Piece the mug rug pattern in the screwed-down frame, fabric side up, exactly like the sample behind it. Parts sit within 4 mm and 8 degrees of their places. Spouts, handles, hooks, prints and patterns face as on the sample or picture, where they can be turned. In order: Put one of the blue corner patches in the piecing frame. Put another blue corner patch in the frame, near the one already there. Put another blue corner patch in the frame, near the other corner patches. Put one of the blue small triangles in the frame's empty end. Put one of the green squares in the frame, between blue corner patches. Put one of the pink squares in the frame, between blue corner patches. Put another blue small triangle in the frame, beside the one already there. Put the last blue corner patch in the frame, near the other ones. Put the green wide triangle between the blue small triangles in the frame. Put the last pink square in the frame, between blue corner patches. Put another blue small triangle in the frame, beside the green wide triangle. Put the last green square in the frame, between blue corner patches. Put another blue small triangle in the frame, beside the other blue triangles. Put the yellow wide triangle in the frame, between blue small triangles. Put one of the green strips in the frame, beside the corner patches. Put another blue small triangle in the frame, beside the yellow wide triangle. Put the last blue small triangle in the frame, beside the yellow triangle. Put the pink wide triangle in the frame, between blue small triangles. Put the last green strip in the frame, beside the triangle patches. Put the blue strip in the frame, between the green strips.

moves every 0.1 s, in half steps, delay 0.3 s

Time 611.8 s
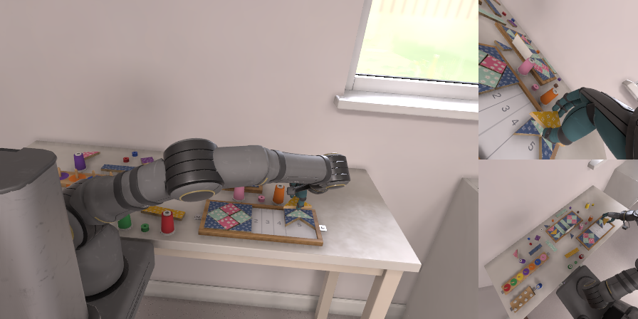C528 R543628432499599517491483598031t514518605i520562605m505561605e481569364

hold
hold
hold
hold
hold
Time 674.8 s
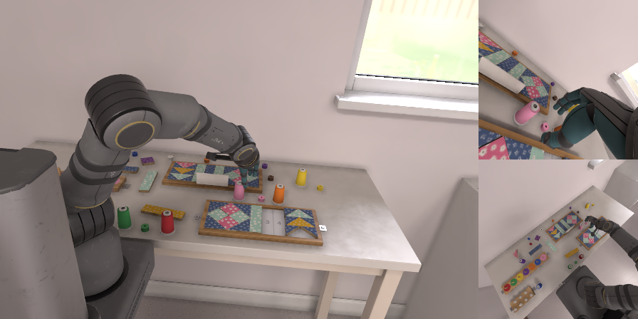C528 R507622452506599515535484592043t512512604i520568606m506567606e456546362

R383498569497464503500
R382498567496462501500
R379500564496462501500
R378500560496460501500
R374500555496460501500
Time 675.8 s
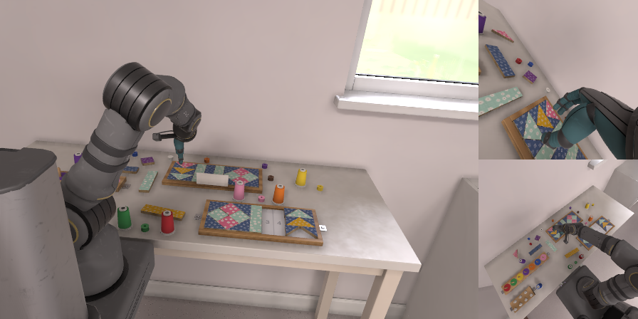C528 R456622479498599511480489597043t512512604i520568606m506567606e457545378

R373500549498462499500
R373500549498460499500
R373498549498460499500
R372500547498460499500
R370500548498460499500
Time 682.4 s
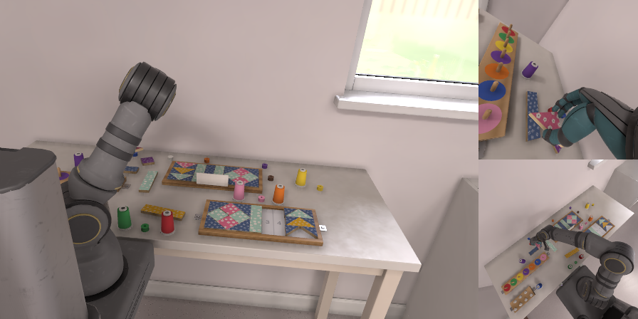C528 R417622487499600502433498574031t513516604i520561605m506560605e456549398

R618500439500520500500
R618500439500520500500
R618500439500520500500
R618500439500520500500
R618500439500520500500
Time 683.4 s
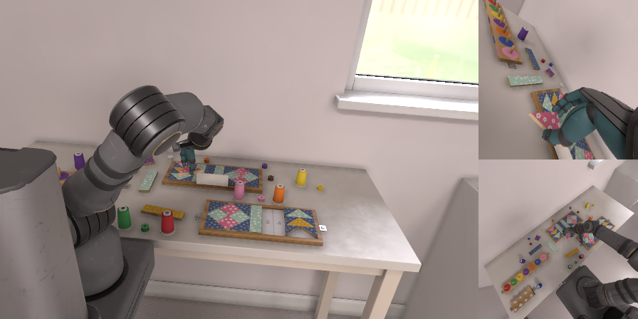C528 R466622461499600504458496591031t513516604i520561605m506560605e464551364

R616500440500520500500
R616500440500520500500
R616500440499520498500
R614500441500522500500
R614498441500522500500
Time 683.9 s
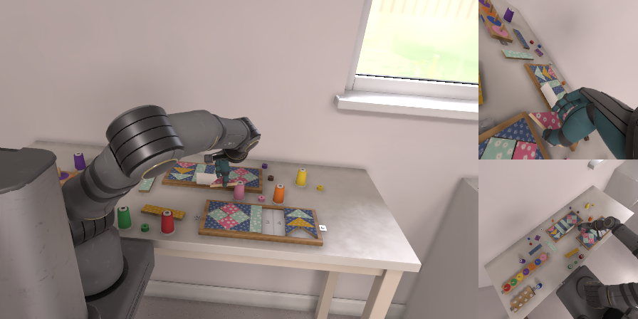C528 R494622446499600505475495597031t513516604i520561605m506560605e466555355

R616500440500522500500
R616502440499520498500
R616516440499520498500
R612532441499520498500
R598554450500518500500
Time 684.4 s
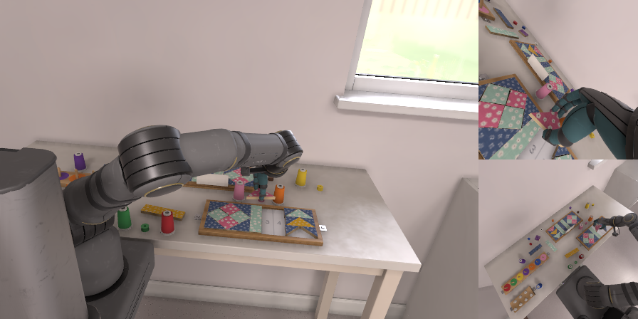C528 R517622434499600505489495599031t513516604i520561605m506560605e470560352

R578568460500516500500
R547564477
R522548489
R506526498
R499510502
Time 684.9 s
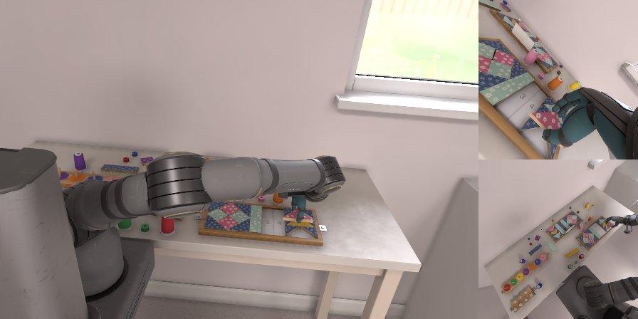C528 R543630420500600505505495600031t513516604i520561605m506560605e478570353

hold
hold
hold
hold
hold
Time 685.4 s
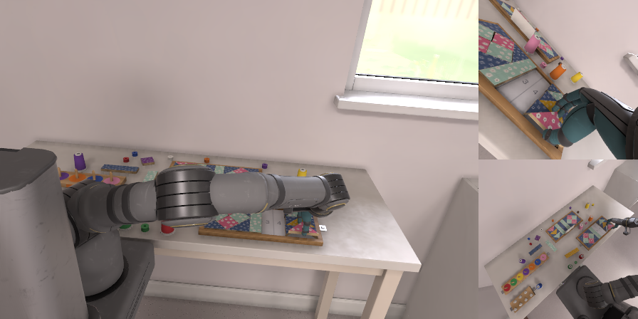C528 R546637419500600505506495600031t513516604i520561605m506560605e480574353

hold
R499500502
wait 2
R497502503501500498500
R497506503
R497510503
R499512502
R499510502
Rt501502500m500499500
Rt500501500i500499500
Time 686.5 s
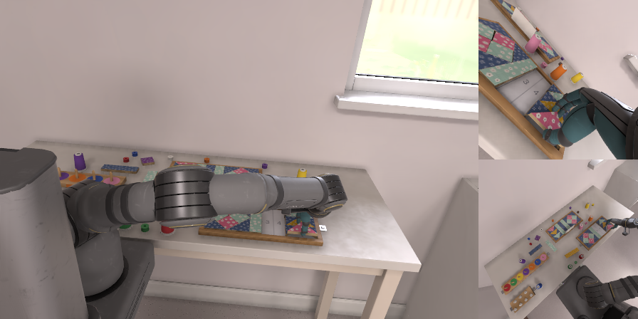C528 R545637419501600506506494600031t513516604i520561605m506560605e480574352

Rt500499500i500501500m500501500
Rt500499500i500502500m500502500
Rt500498500i500503500m500503500
Rt500497500i500503500m500503500
Ri500503500m500504500
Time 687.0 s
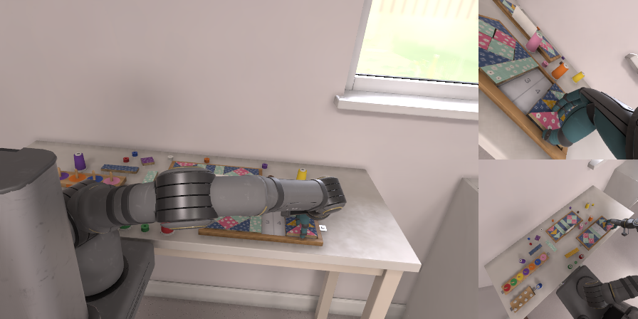C528 R545639419501600506506494600032t513516604i520561605m506560605e480575352

hold
hold
hold
hold
hold
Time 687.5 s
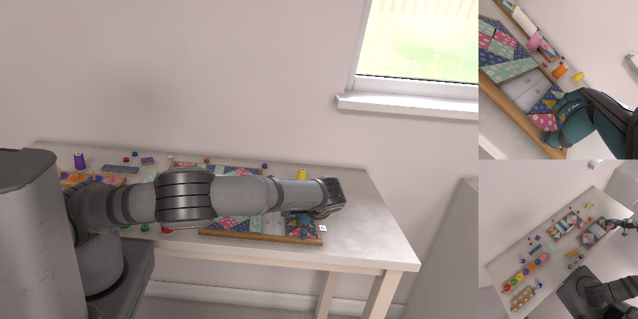C528 R545639419501600506506494600040t513513604i520565605m506565606e480574352

R499474502
R493448504500496500500
R471416515500488500500e481468499
R445408527500476500500
R417428542498466501500
R399460552498458501500
R390488556498454501500
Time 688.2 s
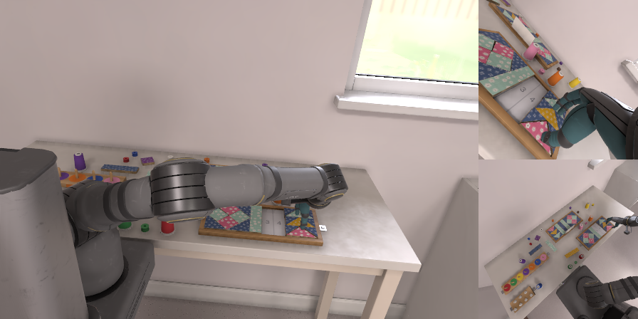C528 R543630421501600506503494600040t513513604i520565605m506566606e479571353

R388496557498452501500
R388500557498452501500
R386500557498452501500
R386500557498452501500
R386500557498452501500e508498520
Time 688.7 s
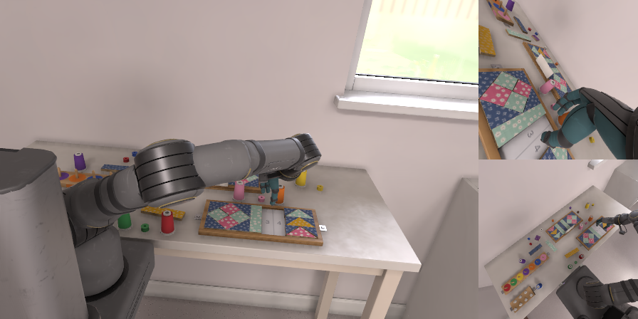C528 R520622431500600505470495595040t513513604i520565605m506566606e474565353

R388500557498452501500
R388500557498454501500
R388500557500454500500
R388500557500454500500
R388500557500452500500
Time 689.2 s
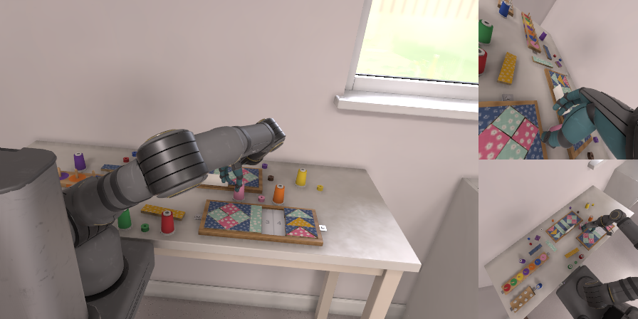C528 R497622442499600503441497581040t513513604i520565605m506566606e475563357

R388498557498452501500
R388500557498452499500
R388500557499452498500
R386500557499454498500
R386500557500454500500
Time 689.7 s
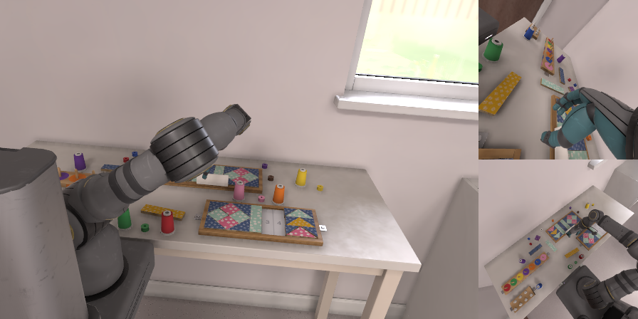C528 R470622456498600501414498551040t513513604i520565605m506566606e477562368

R387508555500454500500
R391522554500454500500
R404546548500460500500
R422564540500468500500
R453562525502480499500
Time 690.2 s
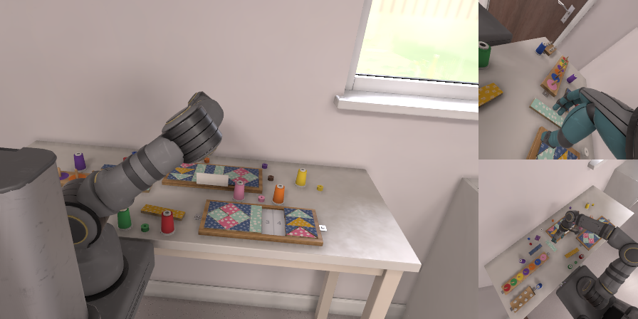C528 R445623468499600500402499517040t513513604i520565605m506566606e478564388

R478546511
R494524502
hold
hold
hold
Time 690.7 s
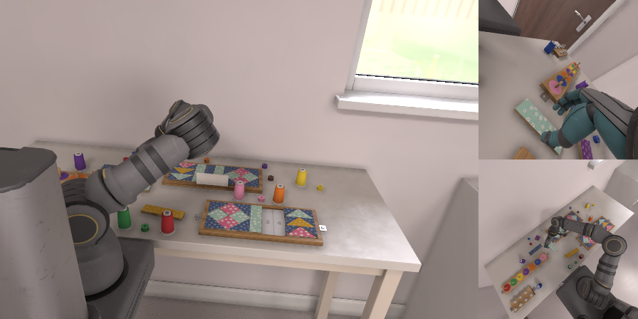C528 R432635475500600500400500498040t513513604i520565605m506566606e476570404

hold
hold
R502500499
hold
R502500499
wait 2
R500512500500502500500
R498524501498504501500
R498534501
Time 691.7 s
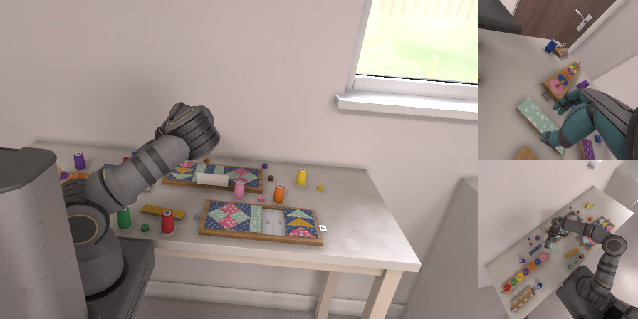C528 R432635474500600500400500499040t513513604i520565605m506566606e476571404

R498532501
R500524500e507514502
R500516500e504510501
Re504506499
hold
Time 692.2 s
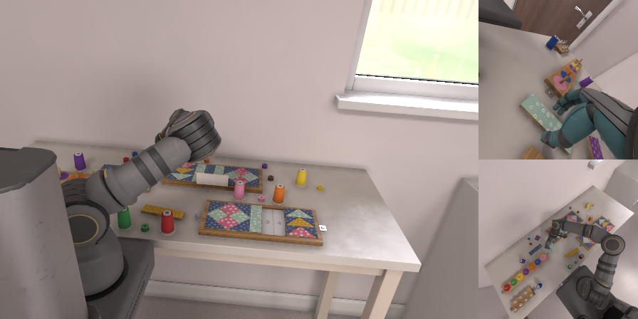C528 R432640474499600500400499500040t513513604i520565605m506566606e477572405

hold
Rt500504500i500497500m500497500
Rt500506500i500495500m500494500
hold
Rt500505500i500495500m500494500
Rt500504500i500495500m500494500
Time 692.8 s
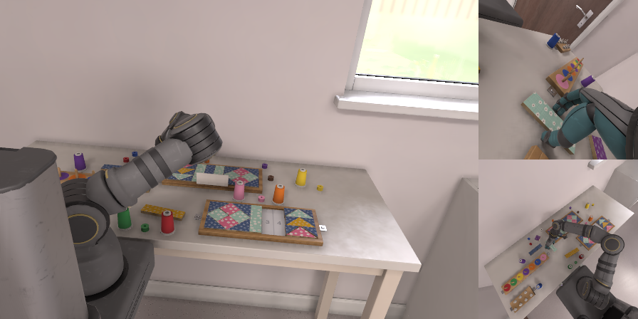C528 R432642474499600500400499500037t513514604i520564605m506564606e477574405

Rt500499500i500495500m500499500
Rt500502500i499500500m499499499
hold
Rt500505499i499500499m500497499
hold
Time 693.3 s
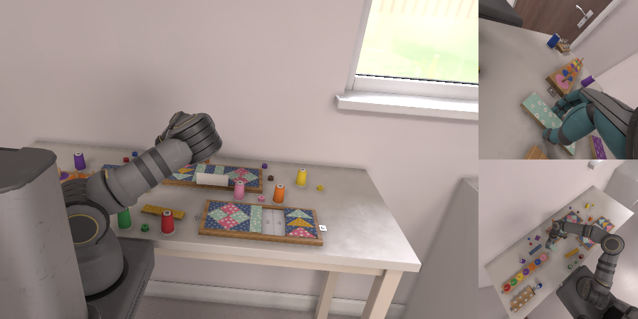C528 R432642474499600500400499500029t513517605i521558606m506559606e477574405

hold
R500474500500502500500
R504448499500504500500
R514418498500512500500
R526408496500522500500
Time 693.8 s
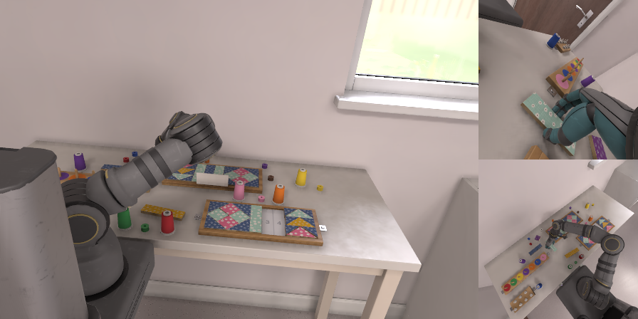C528 R432642474499600500400499500028t513518604i520559605m506559605e477574405

R538416495501534502500
R546436492499542502500
R552464491499548504500
R553484490499548504500
R553498490501548504500
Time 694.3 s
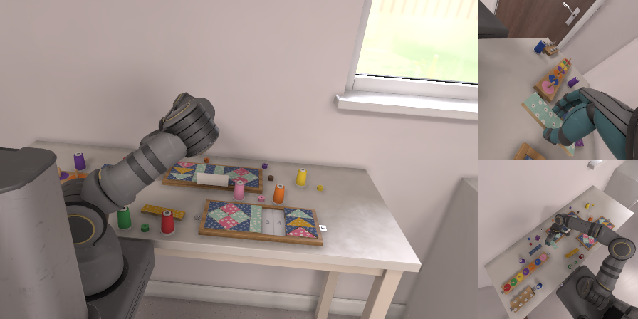C528 R436625474499600500401499515028t513518604i520559605m506559605e476566398

R553500490501546502500
R552500491499548502500e495486449
R553500490499548502500
R553500490501548504500
R553500490501546504500
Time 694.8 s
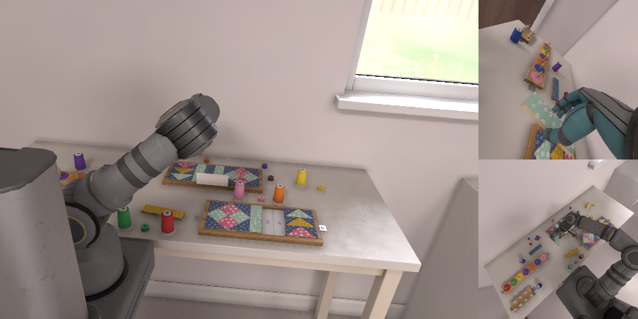C528 R448622471497600501413497550028t513518604i520559605m506559605e475560385

R552500491502546501500
R552500493501548502500
R552500493502548501500
R554498492502548501500
R553500490502548501500
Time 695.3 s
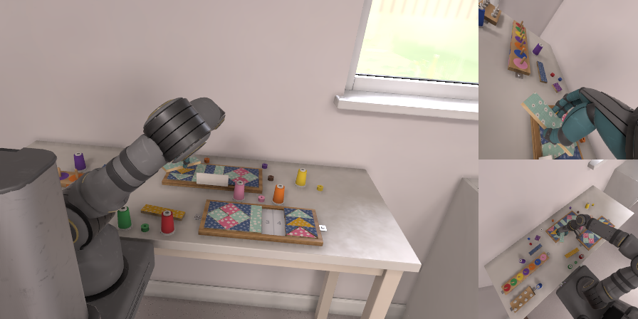C528 R460622469495600503437494577028t513518604i520559605m506559605e473557375

R552500491502548501500
R552500491502548501500
R552500493502546501500
R552500493502546501500
R552500491502548501500
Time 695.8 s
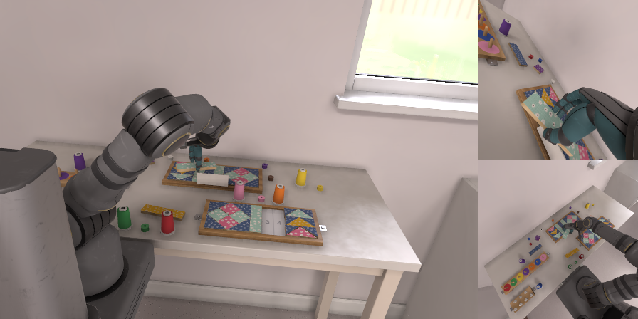C528 R470622467495600506466492594028t513518604i520559605m506559605e467552369

R552498491502548501500
R552500491502548501500
R552500493502546499500
R552500491504548499500
R551500489504548499500
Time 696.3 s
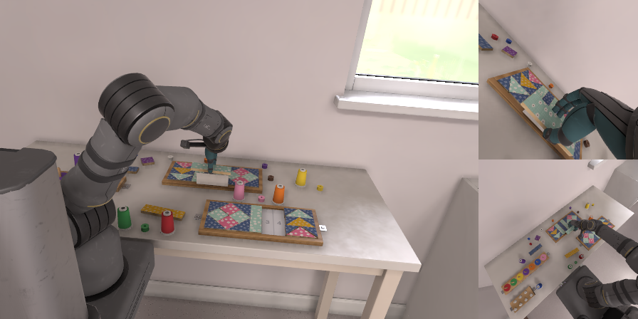C528 R483622465497599510506490599028t513518604i520559605m506559605e459547368

R550500487502548499500
R552500486502548499500
R552500484502548499500
R551500481504548499500
R549500477501548498500
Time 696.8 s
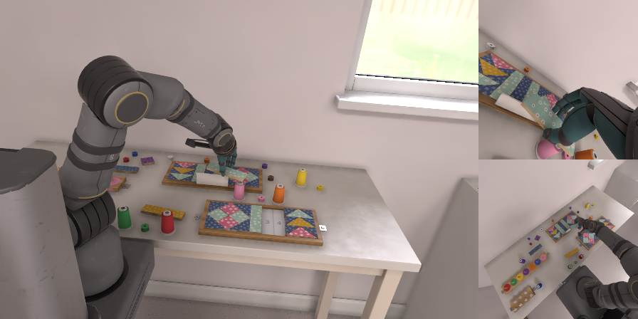C528 R493623463501599513538488592028t513518604i520559605m506559605e451542373

R550498472501546498500
R549498468501546498500
R550498460503548497500
R549498454503548497500
R550498450503550497500
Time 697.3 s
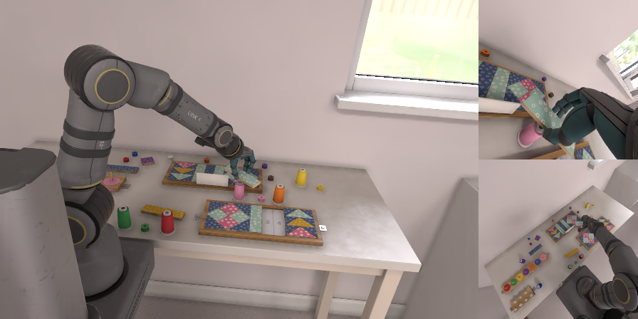C528 R506623458507599513570486570028t513518604i520559605m506559605e441539382

R552498445501550498500
R554498442501550498500
R553498440501550498500
R551500441501548498500
R549502441501548496500
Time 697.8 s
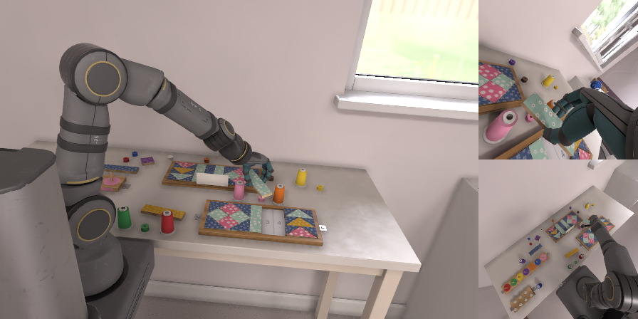C528 R517622448513598512590483539028t513518604i520559605m506559605e437539387

R545508442499544496500
R539522449499540498500e524508516
R527544465499528498500
R515562481500516500500
R505552494
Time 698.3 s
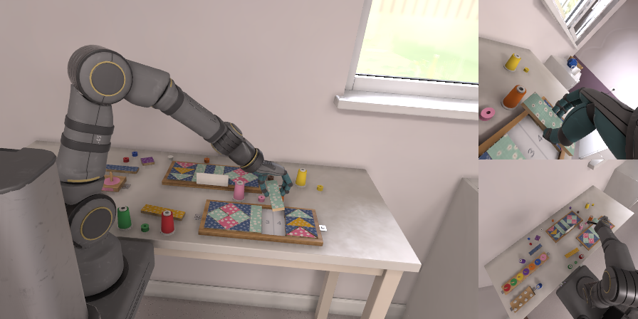C528 R528623434519598507598481505028t513518604i520559605m506559605e438540390

R502528499500502500500
hold
hold
hold
R500510500
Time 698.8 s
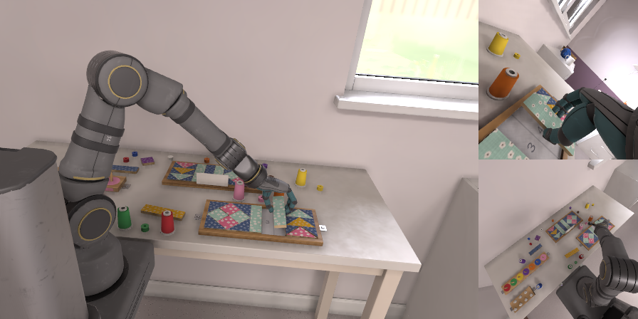C528 R531632430520598506598481495028t513518604i520559605m506559605e444542395

R500520500
R498520501
hold
hold
hold
R501504502498500501500
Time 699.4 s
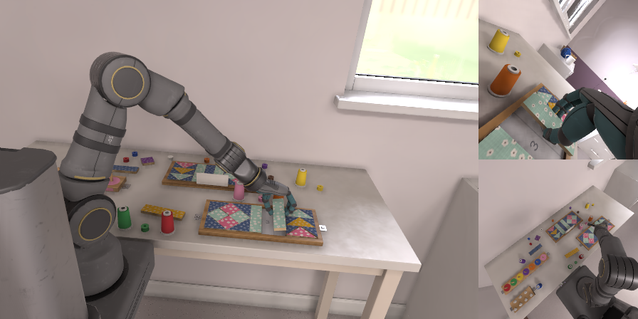C528 R531635430520598505598480495028t513518604i520559605m506559605e444543396

R501506502
R501512502
R500516500498498501500
R500518500
R500514500
R500508500
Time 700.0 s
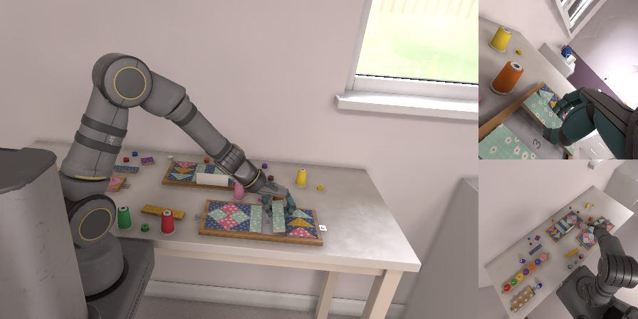C528 R531636431520598505598481495028t513518604i520559605m506559605e445544397

hold
R502504499494502500500
R501504502487502500500t499503500m499498500
R501504504487502500500t500501500m500499500
R499502502t500499500i500501500m500501500
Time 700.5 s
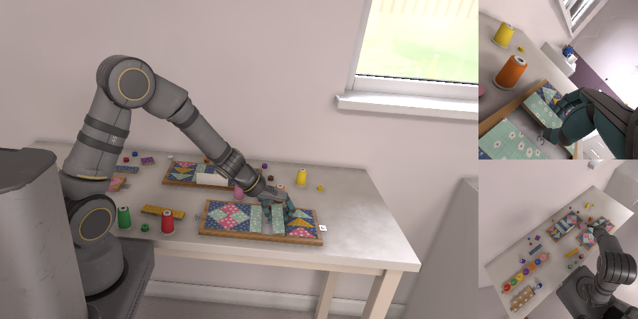C528 R531639430519598504598481496028t513518604i520559605m506559605e446544399

Rt500499500i500502500
Rt500498500i500503500m500502500
Rt500497500i500503500m500503500
Rt500498500m500505500
hold
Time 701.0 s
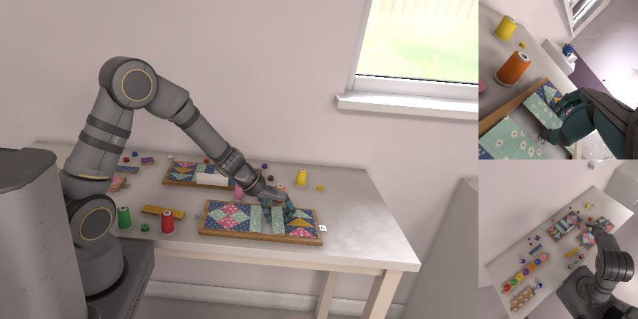C528 R531640430520598498598480497030t513517605i520560605m506559606e447545400

Ri500501501
R504500499
R506500498502500501500i500501500
R510500497
R508498500
